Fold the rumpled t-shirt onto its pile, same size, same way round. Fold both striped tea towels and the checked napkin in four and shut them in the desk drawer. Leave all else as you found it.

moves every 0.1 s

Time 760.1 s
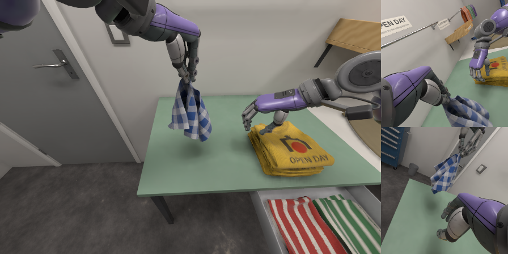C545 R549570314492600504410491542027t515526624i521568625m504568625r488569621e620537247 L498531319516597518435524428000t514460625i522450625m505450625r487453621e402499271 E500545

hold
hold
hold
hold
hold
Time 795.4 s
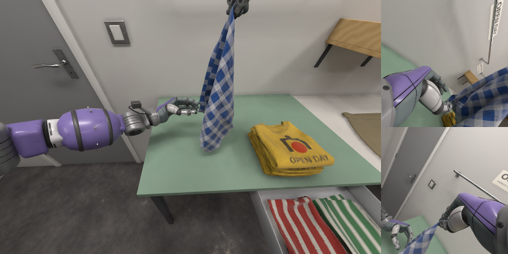C545 R522503332481594529449466579000t516546623i521554627m504545624r488547622e592520282 L502571342598500482482500402026t515474624i521433626m504432625r487431621e402548278 E500545

L517500497
L516500497
L510500498
hold
hold
Lt500497500i500504500m500503500r500502500
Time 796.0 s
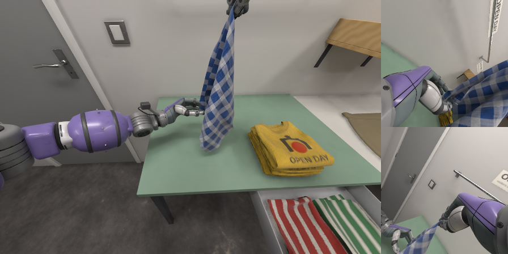C545 R522503332481594529449466579000t516546623i521554627m504545624r488547622e592520282 L509571341598500482482500402027t515474624i521433626m504432625r487431621e405551279 E500545

Lt500495500i500506500m500505500r500505500
Lt500495500i500506500m500505500
Lt500495500i500506500m500505500r500505500
Lt500495500i500506500m500505500r500505500
Lt500496500i500506500m500505500
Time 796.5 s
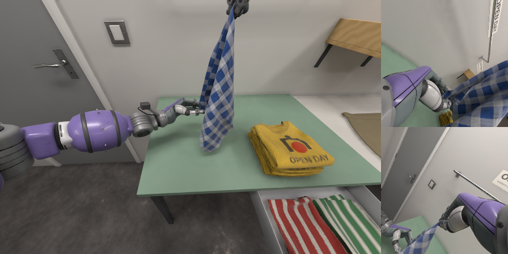C545 R522503332481594529449466579000t516546623i521554627m504545624r488547622e592520282 L509571341598500482482500402012t515467625i521441626m504439626r487438621e405551279 E500545

Lt500495500i500507500m500506500r500505500
Lt500495500i500507500m500506500r500505500
Lt500495500m500506500r500505500
Lt500495500i500504499m500506500r500505500
Lt500495500i500505499m500506500r500505500
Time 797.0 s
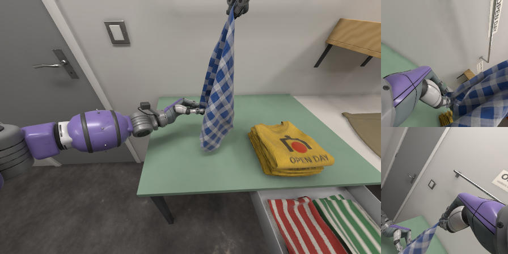C545 R522503332481594529449466579000t516546623i521554627m504545624r488547622e592520282 L509571341598500482482500402000t515462625i521448626m504448626r487445622e405551279 E500545

Lt500493499m500506499r500505500
Lt500492499r500505500
Lt500490497i499507498m500503498r500505500
Lt502476490i498514494m501507496
Lt504464482i497521490m501511494
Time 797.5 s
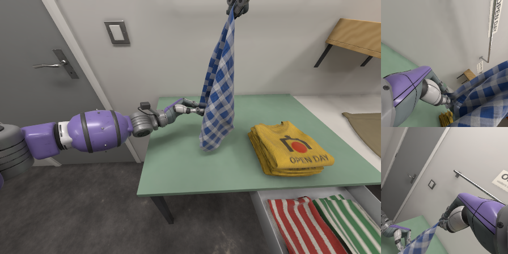C545 R522503332481594529449466579000t516546623i521554627m504545624r488547622e592520282 L509571341598500482482500402000t515461626i521449626m504451626r487453622e405551279 E500545

Lt505461479i498524488m501512493
Lt505462480
hold
hold
hold
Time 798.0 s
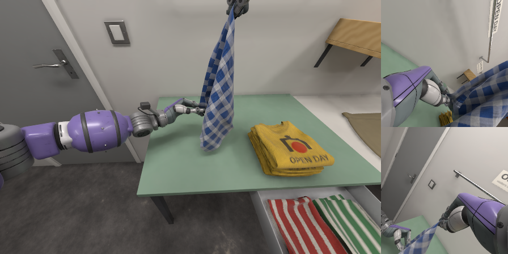C545 R522503332481594529449466579000t516546623i521554627m504545624r488547622e592520282 L509571341598500482482500402000t515459625i521449626m504452626r487453622e405551279 E500545

hold
hold
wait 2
R500500501500499500500 L499500500500496501500
R501501501 L497499499500493502500
R501501501500498500500 L495498498499491502500
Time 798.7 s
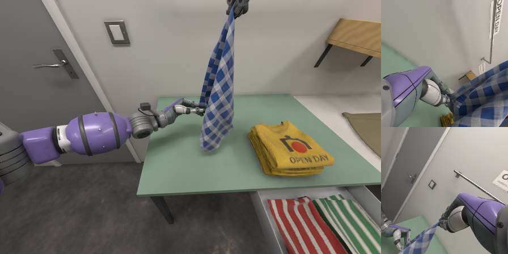C545 R522503333481594529448466578000t516546623i521554627m504545624r488547622e592520282 L509571341599502487487500401000t515459625i521449626m504452626r487453622e404554276 E500545

R502501502500498500500 L496497497499491503500
R502502502499498500500 L495497497500490503500
R502503503499498500500 L493496497500488504500
R503503503500497499500 L489496498500485504500
R503503504500497499500 L487494500499483505500
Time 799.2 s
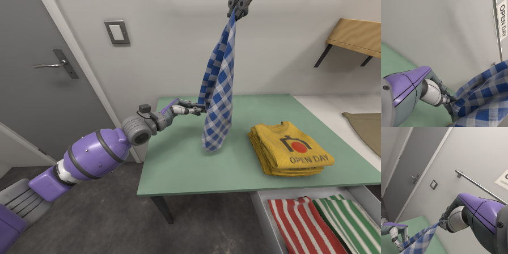C545 R523504334480594527446466577000t516546623i521554627m504545624r488547622e593521282 L506569340600508504504499400000t515459625i521449626m504452625r487453622e407580260 E500545

R503503504500497500500 L488493500499482504500
R503504505499497500500 L489493500500482504500
R504504505499497500500 L490492500500483505500
R504504506499497499500 L490491501501488507500
R504505506500496499500 L490490501502494510500
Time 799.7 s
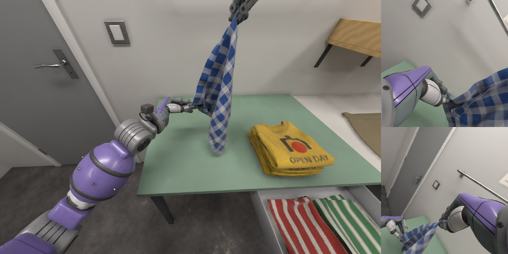C545 R525506336479595525441468574000t516546623i521554627m504545625r488547622e593523282 L499566341592519535536501407000t515459625i521449626m504452625r487453622e419594251 E500545

R503506507500495499500 L489489502503499514500
R504506507499495499500 L489488502504501516500
R505506508499495499500 L489488503504503516500
R505507509499494499500 L488486503503503516500
R504507509499494499500 L488486504503503516500
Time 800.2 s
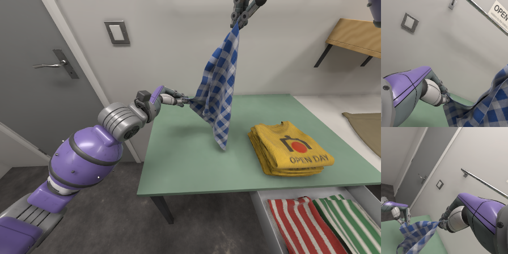C545 R527509340479595522433470568000t516546623i521554627m504545625r488547622e592525282 L493561342584541536532516407000t515459625i521449626m504453625r487453622e411584259 E500545

R504507509499495499500 L488486504503503516500
R505508509499495499500 L488485504503503517500e483471515
R505508509499494499500 L489485504504503517500e485470514
R505508509499494499500 L489485505503504516500
R504509509499495499500 L489485505502505516500
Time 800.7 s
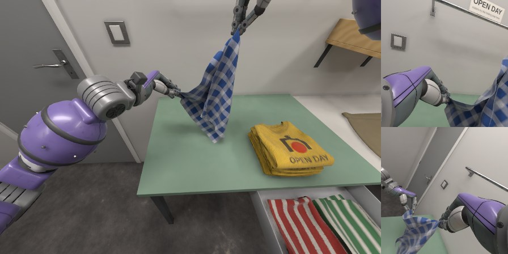C545 R529513344478596518427472562000t515546623i521554627m504545625r488547622e591527284 L487555344572560535521529407000t514458625i521449626m504453625r487453622e403570266 E500545

R504509508499495498500 L490484505501505516500
R504509508499495498500 L490484505500506516500
R505509508499496498500 L490484506499507516500
R505509508499496498500 L490484506499506515500
R504509508499495498500 L491483506500506516500
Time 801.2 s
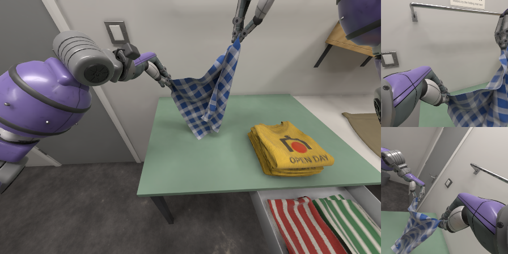C545 R532519349480597514420476555000t515546623i521554627m504545625r488547622e589528285 L480547347553580528500533406000t514457624i521449626m504453625r487453622e400555273 E500545

R503509508499495498500 L491483506500506516500
R504510508499495498500 L491482507499507516500
R504510508499495498500 L491483507499507516500
R504511508499495498500 L492482507500506515500i497524488
R504511508499495498500 L492482507500506515500
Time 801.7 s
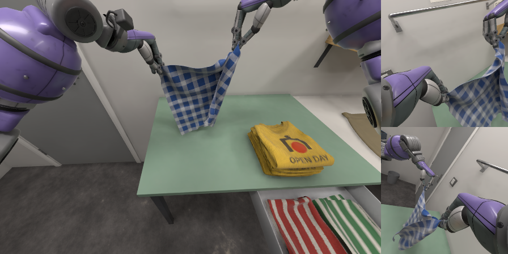C545 R533523353482598510415479549000t515546623i521554627m504545625r488547622e586528287 L475539350533592522481530406000t514456624i521449626m504453625r487453622e403543280 E500545

R504511508499496498500 L492481508500506516500
R504510508499496498500 L492482508499506516500
R503509507500496499500 L494485506499505513500
R502507505500497499500 L495488505500504509500
L498494502500502505500
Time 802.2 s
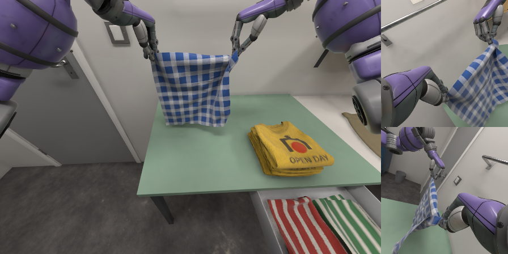C545 R535529357484598508411482542000t515547623i521554627m504545625r488547622e583528289 L470530353510598519465522409000t515455624i522449626m504453625r487453622e408532285 E500545

L499497501
R500500500
L500500500
hold
hold
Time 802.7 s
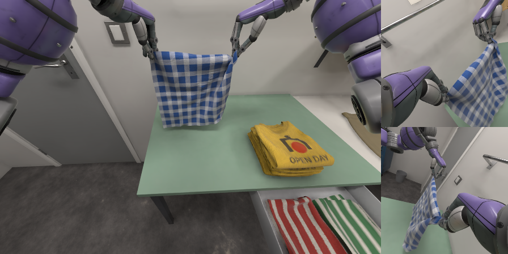C545 R536529357484598508411483542000t515547623i521554627m504545625r488547622e582528289 L470529354508598519463521409000t515455624i522449626m504453625r487453622e409531285 E500545

hold
hold
hold
hold
hold
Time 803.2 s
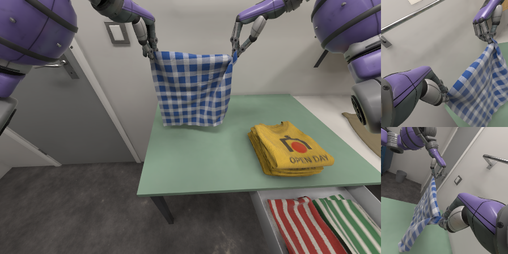C545 R536529357484598508411483542000t515547623i521554627m504545625r488547622e582528289 L470529354508598519463521409000t515455624i522449626m504453625r487453622e409531285 E500545

hold
hold
hold
hold
hold
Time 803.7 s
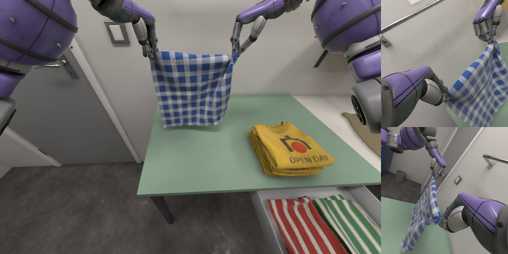C545 R536529357484598508411483542000t515547623i521554627m504545625r488547622e582528289 L470529354508598519463521409000t515455624i522449626m504453625r487453622e409531285 E500545

hold
hold
hold
hold
hold
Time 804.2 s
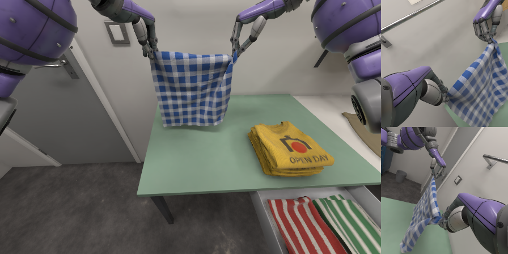C545 R536529357484598508411483542000t515547623i521554627m504545625r488547622e582528289 L470529354508598519463521409000t515455624i522449626m504453625r487453622e409531285 E500545

hold
hold
hold
hold
hold
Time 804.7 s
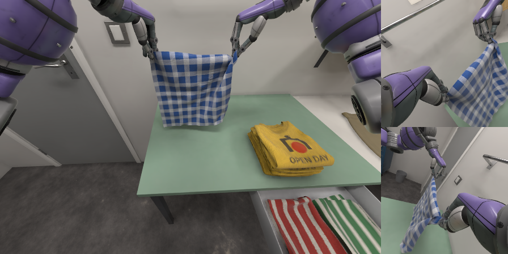C545 R536529357484598508411483542000t515547623i521554627m504545625r488547622e582528289 L470529354508598519463521409000t515455624i522449626m504453625r487453622e409531285 E500545

hold
hold
R500500501501498500500 L499500501
R499501503503496499500 L498500503501498500500
R497501504506494498500 L497501505501497500500
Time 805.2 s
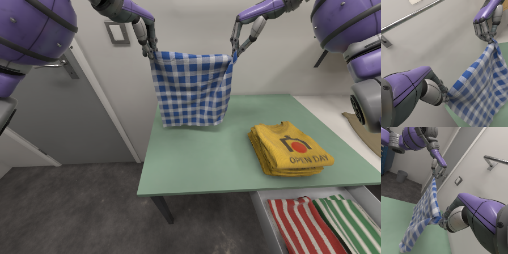C545 R535529358484598509410482539000t515547623i521554627m504545625r488547622e582528289 L469529354508598520464521409000t515455624i522449626m504453625r487453622e409531285 E500545

R496502505507492498500 L496502506500496500500
R497502505508491498500 L495502506500496500500
R497502506508491498500 L496501506501496500500
R497502506508491498500 L496501506501495500500
R496502506508491498500 L496501507501495500500
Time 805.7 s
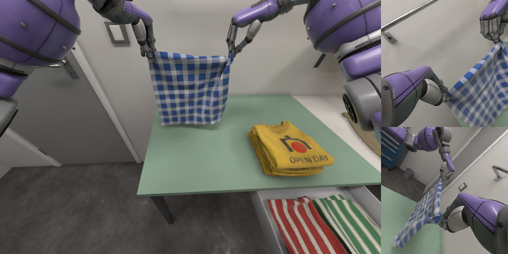C545 R534530361486597519405481524000t515547623i521554627m504545625r488547622e579528290 L467530357507598521470522407000t515455624i522448626m504453625r487453622e409531285 E500545

R497503505508492498500 L496501507501496500500t505468482
R497503505508492498500e499500500 L495501506501496500500
R497502505508492498500e499497501 L495501506501495500500
R497502506508491498500 L495501506501495500500
R497502506508491498500 L496501506501495500500
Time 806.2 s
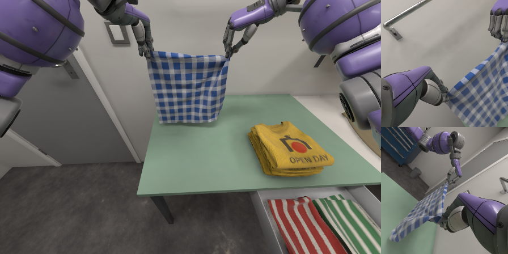C545 R532531364485593532402483505000t515547623i521554627m503545625r488547622e578527291 L465530361505597523479524405000t515455624i522448626m504453625r487453622e410531286 E500545

R497503505508492497500 L496502507501496500500
R498502504507493498500 L496501506500497500500e500497500
R499502503505495499500 L497501503500497500500e500497500
R499501502 L498500501e500498500
hold
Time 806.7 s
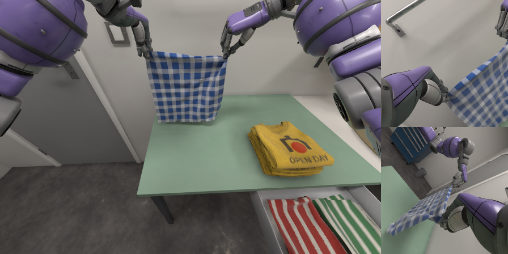C545 R530532367483590540401485492000t515547623i521554627m503545625r488547622e576528291 L463531363503597524485524404000t515455624i522448626m504453625r487453622e410531286 E500545

hold
hold
hold
hold
hold
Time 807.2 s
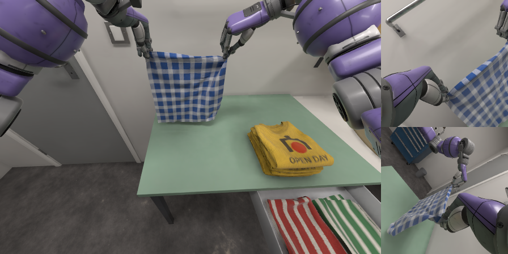C545 R530533367484590540401485493000t515547623i521554627m503545625r488547622e576528292 L463531363503597524485524404000t515455624i522448626m504453625r487453622e410531286 E500545

hold
hold
hold
hold
hold
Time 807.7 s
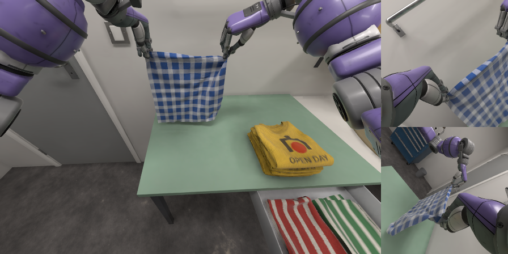C545 R530532367484590540401485493000t515547623i521554627m503545625r488547622e576528292 L463531363503597524485524404000t515455624i522448626m504453625r487453622e410531286 E500545

hold
hold
hold
R501504499500500499500 L500503499
R500509499 L500506496
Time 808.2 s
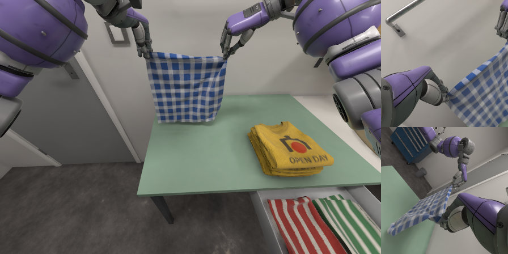C545 R531534367484590540401486493000t515547623i521554627m503545625r488547622e576528291 L463532363503597524485524404000t515455624i522448626m504453625r487453622e410531286 E500545

R500514498500500498500 L500509493
R500517496500500498500 L500511491
R501518493500501498500 L500513489
R501517491 L500513487499500500500
R501515489499500499500 L501512485
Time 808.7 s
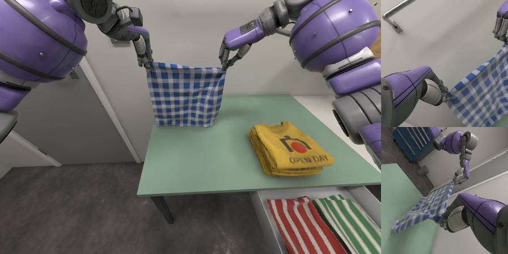C545 R531542363487591540401489494000t515547623i521554627m503545625r488547622e581535289 L463538357503597524485524404000t515455624i522448626m504453625r487453622e406535283 E500545

R501514487 L501511485499500500500
R501512485498500500500 L500511485498500500500
R501511484498500500500 L500510485
R501511484 L500510485498500500500
R501511484498500500500 L500511486
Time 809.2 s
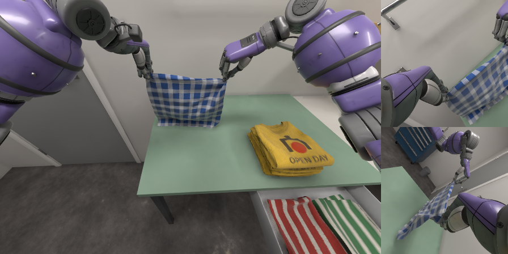C545 R531549355488592538401489494000t515547623i521554627m503545625r488547622e587542285 L464544349503598521485522404000t515455624i522448626m504453625r487453622e403538280 E500545

R502512484 L501512486498500500500
R502512485498499500500 L500513486
R501513485498499500500 L501513485498500501500
R501512485498500500500 L500513485498500501500e493502494
R501511485498500500500 L500513486498500500500
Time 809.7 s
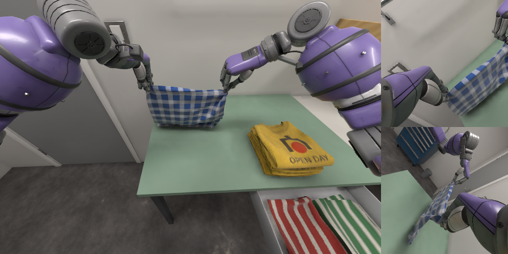C545 R531555347487593535401489495000t515547623i521554627m503545625r488547622e592547280 L464551342502598519485519403000t515455624i522448626m504453625r487453622e399541277 E500545

R502512485497500499500 L500513487498500500500
R501512485e511504490 L501513487497501500500
R501512485498500500500 L501513486
R501512485498500500500 L501514485498500500500
R502512485498500500500 L500513486498500501500
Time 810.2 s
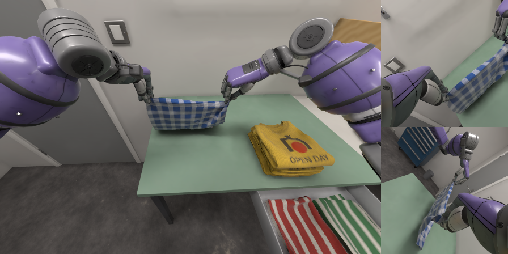C545 R532561339488594532401489495000t515547623i521554627m503545625r488547622e597551275 L465558334503599515484515402000t515455624i522448626m504453625r487453622e397544274 E500545

R501512485498499500500 L500513487498500501500
R501512485498499500500 L500513486498500500500
R501512485498500500500 L500513486498500500500
R501512484498500500500 L500513486498500500500
R501512485498500500500 L501513486498500500500
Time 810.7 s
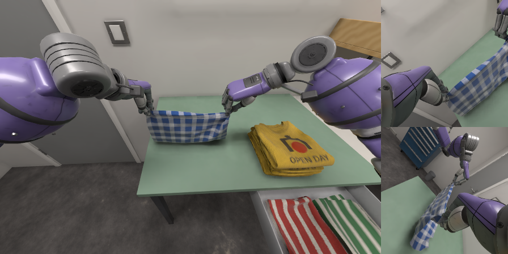C545 R532567331488595529401489495000t515547623i521554627m503545625r488547622e602554270 L465565326502599512484512402000t515455624i522448626m504453625r487453622e394546271 E500545

R502512485497500500500 L501514486498500501500
R501511485 L501513486498500501500
R501511485498500500500 L500513486498500500500
R501512484498500500500 L500513486498500500500
R501511485498500500500 L500512487498500500500
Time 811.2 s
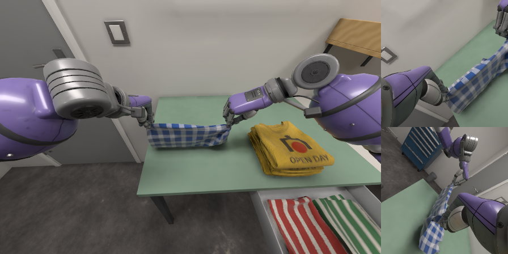C545 R533574323488596525401489496000t515547623i521554627m503545625r488547622e606557263 L465572319501600509484509402000t515455624i523448626m504453625r487453622e392549267 E500545

R501509488 L501510489498500500500e497500496
R501506492499499500500 L500508492
R500504495
hold
L500500500
R501500500
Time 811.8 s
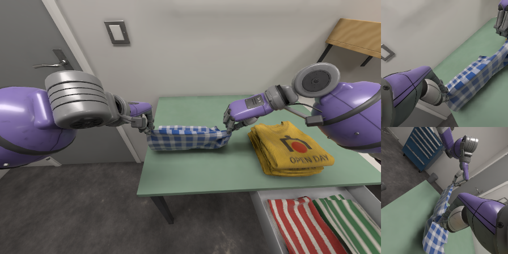C545 R533576319488596524401488495000t515547623i521554627m503545625r488547622e608557260 L465574316502600507484508402000t515455624i523448626m504453625r487453622e391550266 E500545

hold
hold
hold
R500501504500500499500 L500501505499500501500
R500502509 L500502510
R499504514499501499500 L499504516498499500500
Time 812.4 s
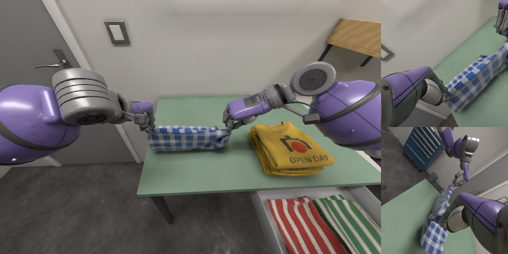C545 R533577322489596524401489495000t515547623i521554627m503545625r488547622e607558262 L465575319501600506484506401000t515455624i523448626m504453625r487453622e392550267 E500545

R499505517 L499505519498499500500
R499506519500501499500 L499506521497499500500
R500508519 L499507521498498501500
R499509518500501498500 L499508522498498501500
R500509518 L499509521498499500500
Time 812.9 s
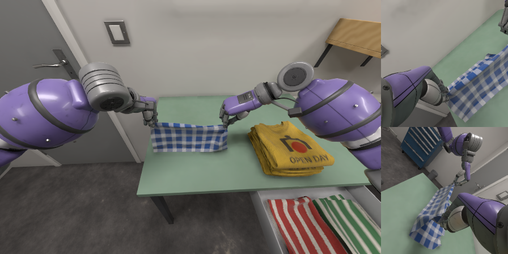C545 R532580331491597523400492497000t515547623i521554627m503545625r488547622e601559267 L465579330500600501487501401000t515455624i523448626m504453625r487453622e396552271 E500545

R499510518501501498500 L499510520497499500500
R499511517501501498500 L499512519497499500500
R500512517500501498500 L500512519497499500500
R499513516500501498500 L499514518497499501500
R499514516500501498500 L499515518498499501500
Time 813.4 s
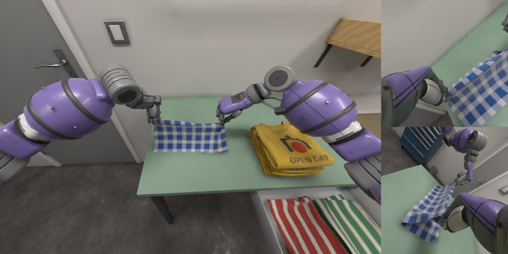C545 R532587340495597524400495499000t515547623i521554627m503545625r488547622e596560272 L465585339499600495489495401000t515455624i523448626m504453625r487453622e401554275 E500545

R499515515500502498500 L499515517498499500500e508501506
R500516514 L499516516497498500500
R500516513501501498500 L499516515497499500500
R500517513500501498500 L500517514497499501500
R499517513500501497500 L499518514497498501500
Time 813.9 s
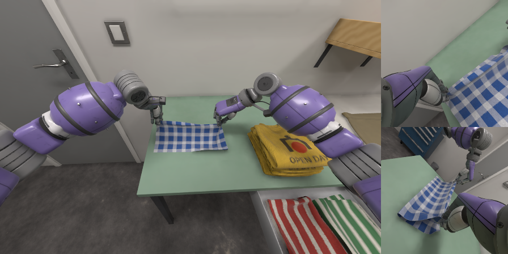C545 R532596348498597524400498502000t515547623i521554627m503545625r488547622e591562276 L465594348499599489491489401000t515454623i523448626m504453625r487453622e406555278 E500545

R499517512500501497500 L499519513497498500500
R500517511500501497500 L499519512497499500500
R500517510 L499519511498499500500
R500518509499500498500 L499520510498498500500
R500515506499500497500 L499516507498498500500
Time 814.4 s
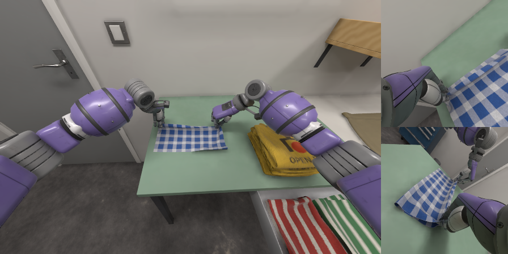C545 R532605353502597522400502502000t515547623i521555627m503546625r488547622e585564279 L464604353499599484494484401000t515454623i523448626m504454625r487453622e412559281 E500545

R500510504 L499511505498499500500
R500505502 L499506502
hold
L500500500
hold
Rt504529484i498476489m502491494 L500500501i496523489m501509495r500499500
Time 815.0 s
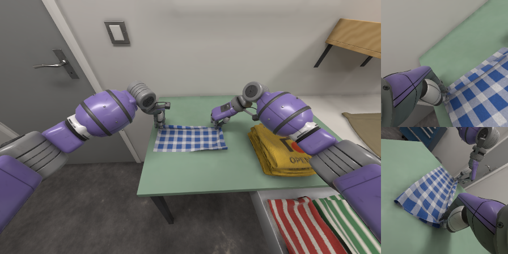C545 R532607354504597523400503502000t515548623i521555627m503546625r488547622e583564279 L464607354499598483495483402000t515454623i523448626m504453625r487453622e414560281 E500545

R503500500t503518491i499484493m501498498r499505500 L500500502t503480489i497516493m500502497r500495501
R504500500t501496499i500499497m500511500r500510500 L500499504t501502498i499499498m500489500r500490500
R505500500t500481502i500510499m500519501r499522502e504496500 L500499505t500517501i499488499m501482501r499482501
R505501500t499477502i498512499m500516501r500516501 L500500505t500521502i499485500m501483501r500488500
R505500500t499478502i498512499m501516500r500510499 L500500505t500521502i498485499m501487501r501492499
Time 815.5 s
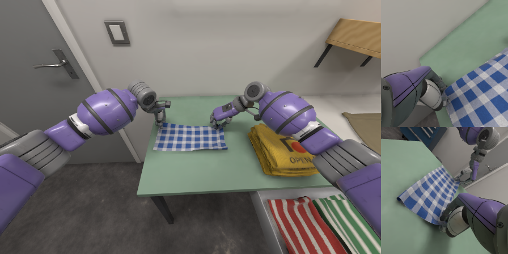C545 R533607354504597523400503503005t516539623i522560626m503559625r487562623e585563279 L464607356499598483495483402006t515462623i522442625m504441625r487440622e415559282 E500545

R505500500t499491501i499505500m501506500 L501500505t500508501i499494500m500494501r501495499
R505500500t500499500 L501500504t500501500m500498500
R504500500i500498500m500499500 L500500504i500502500
Lt500498500m500501500
R501500500
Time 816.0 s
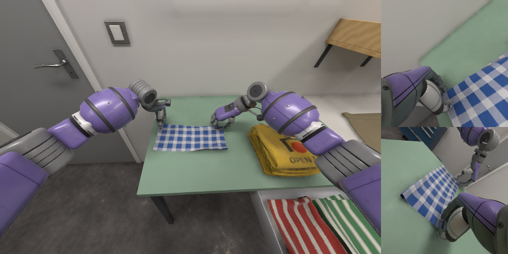C545 R536607354504597523400503502025t515527624i521567625m504567625r487567621e585563278 L464606358499598483495483402026t515474624i521433625m504433625r488433621e416559283 E500545

hold
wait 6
R501496501 L500497502
R503491501 L500492505500501500500
R504486501499500500500 L501486505502504500500
R502484500498500501500 L502483503503507499500
